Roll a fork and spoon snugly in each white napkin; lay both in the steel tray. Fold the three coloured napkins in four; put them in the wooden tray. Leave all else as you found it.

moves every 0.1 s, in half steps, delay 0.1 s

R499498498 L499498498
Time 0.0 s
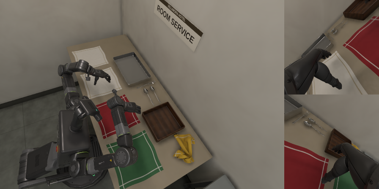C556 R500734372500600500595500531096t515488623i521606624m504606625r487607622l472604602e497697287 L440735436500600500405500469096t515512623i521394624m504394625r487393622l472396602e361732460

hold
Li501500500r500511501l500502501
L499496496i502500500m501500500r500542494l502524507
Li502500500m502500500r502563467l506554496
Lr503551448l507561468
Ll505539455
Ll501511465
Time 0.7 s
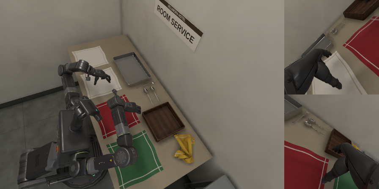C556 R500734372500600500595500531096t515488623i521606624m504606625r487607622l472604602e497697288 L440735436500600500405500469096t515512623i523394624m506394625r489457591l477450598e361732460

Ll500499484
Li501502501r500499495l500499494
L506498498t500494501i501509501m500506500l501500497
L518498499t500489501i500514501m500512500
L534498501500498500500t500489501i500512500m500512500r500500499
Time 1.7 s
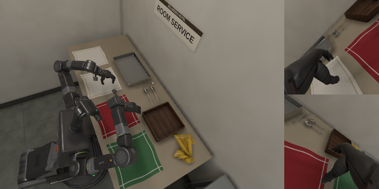C556 R500734372500600500595500531096t515488623i521606624m504606625r487607622l472604602e497697288 L454735437499600500405499467059t515491624i524418626m506415625r490460566l479461560e362714456

L574500498t500490500i500511500m501512500
L574500496501496498500t500491500i500506500m501505500
L574502496t500498500i500503500m500505500
L576502496499496498500t500497500
L576502496i500502499
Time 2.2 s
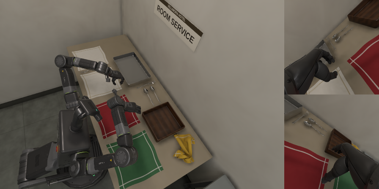C556 R500734372500600500595500531096t515488623i521606624m504606625r487607622l472604602e497697288 L474736437499600501406499465032t515477624i524431626m507429625r490460566l479461560e375695450

L575500494t501491498i499505498m500504498r500500498l500500498
L573502493501496498500t500498500i500501500m500501500r500500499l500500499
L573502493t500494499i500502500m500503499r500500499l500500499
L574504490t499503501i501497501m500499501r500500501l500500501e578496495
L574506490499498498500e581516509
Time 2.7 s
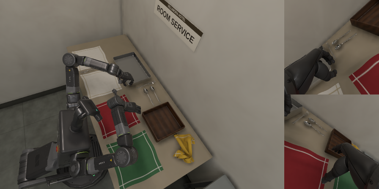C556 R500734372500600500595500531096t515488623i521606624m504606625r487607622l472604602e497697288 L494738436499600501407499462023t515472624i523434625m506433625r490460565l479461559e394686445

L572508491499496498500e579522509
L572508489499496498500t500501500i500499500e578524505
L571510487e579526501
L571512487502496499500e579532499
L571516487e580536497
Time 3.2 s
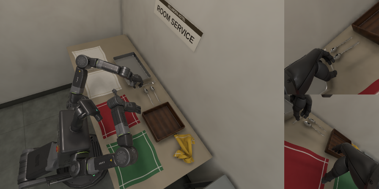C556 R500734372500600500595500531096t515488623i521606624m504606625r487607622l472604602e497696288 L514740433500600500408500460027t515474624i524432625m506433625r490460566l479461560e415691446

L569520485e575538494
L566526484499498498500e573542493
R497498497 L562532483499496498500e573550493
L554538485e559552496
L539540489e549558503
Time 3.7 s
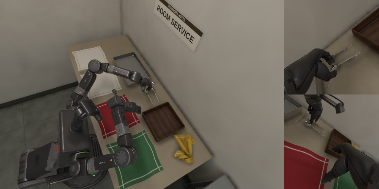C556 R500734372500600500595500531096t515488623i521606624m504606625r487607622l472604602e497696288 L532747430499600500409500458027t515474624i524432625m506433625r490460566l479461560e434701444

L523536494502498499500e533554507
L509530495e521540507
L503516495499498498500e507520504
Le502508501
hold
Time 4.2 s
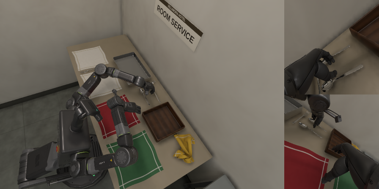C556 R500734372500600500595500531096t515488623i521606624m504606625r487607622l472604602e497696288 L538756429500600500410500456027t515474624i524432625m506433625r490460566l479461560e441712446

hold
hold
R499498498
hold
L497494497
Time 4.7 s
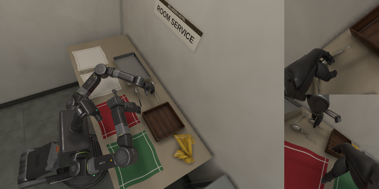C556 R500734372500600500595500531096t515488623i521606624m504606625r487607622l472604602e497696288 L538756429500600500410500456027t515474624i524432625m506433625r490460566l479461560e441711446

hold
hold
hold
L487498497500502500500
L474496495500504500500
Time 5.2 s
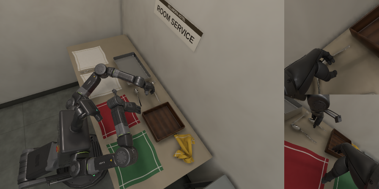C556 R500734372500600500595500531096t515488623i521606624m504606625r487607622l472604602e497696288 L538756428500600500410500456027t515474624i524432625m506433625r490460566l479461560e441711446

L453494494500508500500
L438494492500510500500
L429498492500510500500
L429502492501510502500e447510533
L436512493501512502500e455520531
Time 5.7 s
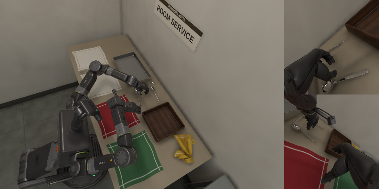C556 R500734372500600500595500531096t515488623i521606624m504606625r487607622l472604602e497696288 L524756427501600500407501463027t515474624i524432625m506433625r490460566l479461560e431711452

L444522493501512502500
L464526495500508500500
L484522496500504500500
L497512497
hold
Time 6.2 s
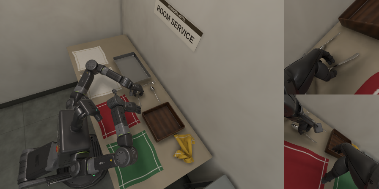C556 R500734372500600500595500531096t515488623i521606624m504606625r487607622l472604602e497696288 L514762426500600500405500470027t515474624i524432625m506433625r490460566l479461560e421715458

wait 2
L498500499
L499504498
L499506498
L499506496
L497504497498500501500
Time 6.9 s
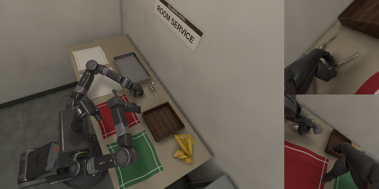C556 R500734372500600500595500531096t515488623i521606624m504606625r487607622l472604602e497696288 L514763426500600500405500470027t515474624i524432625m506433625r490460566l479461560e422715458

L498504499
L499502498
L499504498
hold
L499498498
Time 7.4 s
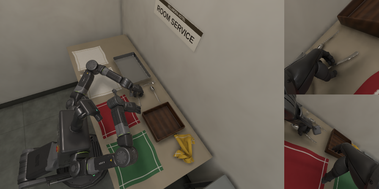C556 R500734372500600500595500531096t515488623i521606624m504606625r487607622l472604602e497696288 L514765426500600499405500470027t515474624i524432625m506433625r490460566l479461560e422716459

hold
Lm500499500
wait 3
L498494499
L498490499
hold
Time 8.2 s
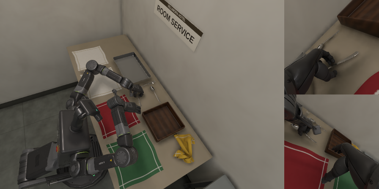C556 R500734372500600500595500531096t515488623i521606624m504606625r487607622l472604602e497696288 L514764426500600499405499470027t515474624i524432625m506432625r490460566l479461560e422716459

L499494496
hold
hold
Lt500498500i500502500m500503500
Lt500495500i500504500m500505500
Li500505500
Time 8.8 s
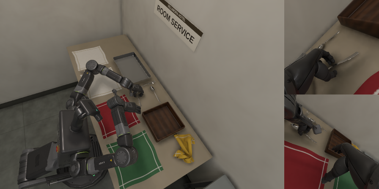C556 R500734372500600500595500531096t515488623i521606624m504606625r487607622l472604602e497696288 L514764426500600499405500470026t515474624i524432625m506432625r490460566l479461560e421716459

Lt500496500i500505500m500505500
Lt500496500i500505500m500505500
Li500505500m500505500
Lt500496500i500505500m500505500
Lt500496500i500505500m500505500
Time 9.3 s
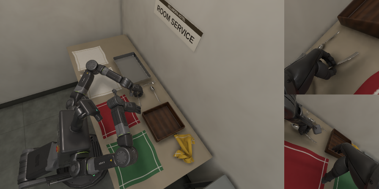C556 R500734372500600500595500531096t515488623i521606624m504606625r487607622l472604602e497696288 L514764426500600499405500470012t515467624i524440625m506440625r490460566l479461560e421716459

Lt500496500i500505500m500505500
Lt500496500i500505500m500505500
Li499505500m500505500
Lt501494498i499503499m500502499r500500499l500500499
Lt501487495i498505497m500504496r500500497l500500497
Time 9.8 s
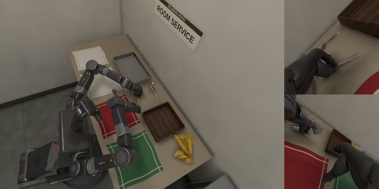C556 R500734372500600500595500531096t515488623i521606624m504606625r487607622l472604602e497696288 L514764426500600499405500470002t515464625i524446626m506447626r490460566l479461560e421716459

Lt502482493i498506496m499506495l501500497
Lt501487495i499505497r500500497
Lt501489496i499506498m499505498r500500497l501499497
Lm500505498
Lt500507502i500496501m501500502r500500504l500500504
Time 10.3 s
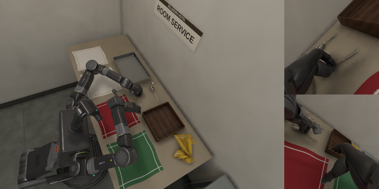C556 R500734372500600500595500531096t515488623i521606624m504606625r487607622l472604602e497696288 L514764426500600499405500470000t515456622i524448624m505449623r490460562l479461556e421716459

Lt500500501i499500500m501499501r500500504l500501504
Lt501492498i499504499m500503499r499499501l500500501
Lt501485494i498508497m499505496r500500497l500500497
hold
L499492498t501487495i498508497m499506497r500500497l501499498
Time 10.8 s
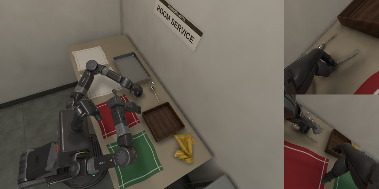C556 R500734372500600500595500531096t515488623i521606624m504606625r487607622l472604602e497696288 L514764426500600499405500470000t516456623i523448625m506450624r490460563l479461557e421716459

L499486498r500500497l501499498
L499480498l500499498
L498474499r500500497l500500498
L498468499i499507497l500500498
L499466496r500499498l500499498
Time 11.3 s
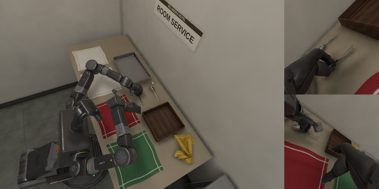C556 R500734372500600500595500531096t515488623i521606624m504606625r487607622l472604602e497696288 L514761426500600499405500470000t515456623i523448625m505450624r491460559l479460553e421714458

L499476496t501493497i499505498m501503498
Lt500497499i499502499m501501500r499499499l500499499
L499496498r499499499
hold
L499498498r500498499
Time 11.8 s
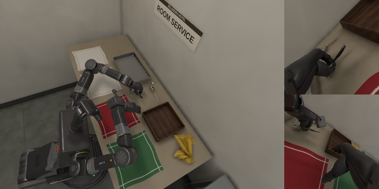C556 R500734372500600500595500531096t515488623i521606624m504606625r487607622l472604602e497696288 L514756426500600499405500470000t515457623i523448625m506449625r490459557l478459551e421712457

L498506499i500503499
L498516499r500499500
L499522498
L499524498
L499520498t500495498
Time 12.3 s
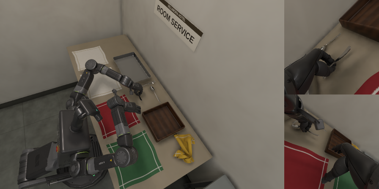C556 R500734372500600500595500531096t515488623i521606624m504606625r487607622l472604602e497696288 L514759426500600499405500470000t516457623i524448625m506449625r490457556l478459551e421713458

L498516499i499504499
L497508497t500494498m499503499
L499504498t500495498
L499500498t500500499i499499499m500498499r500501502l500500501
Lt500509501i501491501m501489501r500503504l500501503
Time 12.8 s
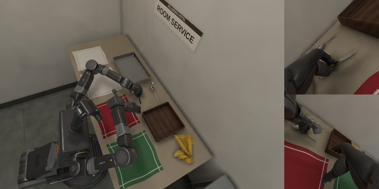C556 R500734372500600500595500531096t515488623i521606624m504606625r487607622l472604602e497696288 L514764426500600499405500470000t516457623i524448625m506450625r490457556l478459551e421715458

Lt500515501i501487500m500488500r500502508l500501505
Lt499514501i500487500m500486501l500501504
hold
Lt500504500r500500502l500500502
Lm500499500
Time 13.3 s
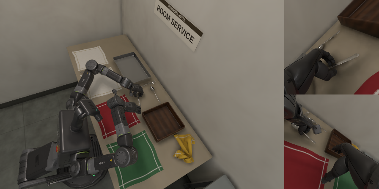C556 R500734372500600500595500531096t515488623i521606624m504606625r487607622l472604602e497696288 L514764426500600499405500470022t515472624i524434625m506434625r490460565l478460556e421715458

Lr500500501l500500502
L499494498
L499490498l501500501
Ll501501501
hold
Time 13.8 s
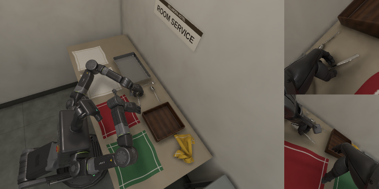C556 R500734372500600500595500531096t515488623i521606624m504606625r487607622l472604602e497696288 L514763426500600499405500470025t515473624i524433625m506433625r490460566l478460559e421715458

hold
L497496503502506499500t500498500i500501500m500502500
L496496507502510499500i500500501m500501500
L496496507502508499500t500494499i500502500m500503499r500500497l500500498
Lt500497500i500503500m500504500r500500501l500500501
